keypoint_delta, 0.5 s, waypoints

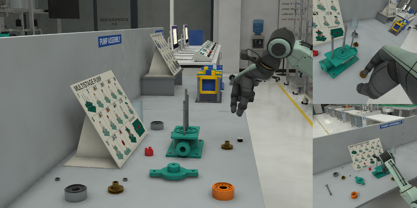R 260 277 1269, -26 96 -5, -18 0 98, 14, tips 19 33 149, 20 79 150, 8 52 90, -13 49 80. Base. Camera 448, 0 20 98, 100 1 0

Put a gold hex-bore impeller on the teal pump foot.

R521610605472495511488494521t500500500i500500500m500500501r500500500 B500500500
